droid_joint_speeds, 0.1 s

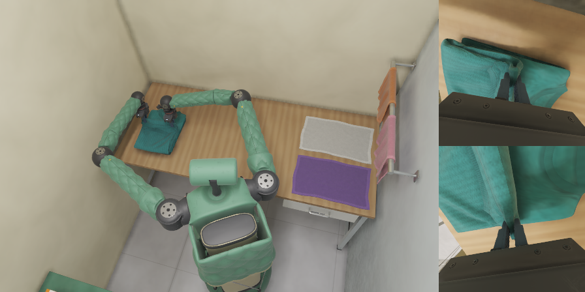R joints 96 9 -107 76 -73 75 4, 843 143 927, -11 7 -99, 85 -51 -12, 11. L joints 92 38 -100 71 94 -89 -87, 947 318 927, -11 6 -99, 85 -51 -12, 11. Torso joints 656. Base. Camera -567 40 2698, 54 -7 -84, -28 -96 -10

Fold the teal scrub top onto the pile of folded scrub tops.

[-0.05, 0.00, -0.02, -0.07, -0.02, -0.02, -0.06, 0.95, -0.05, -0.08, 0.00, -0.12, -0.02, 0.01, -0.05, 0.94, 0.000, 0.000, 0.000, 0.00]
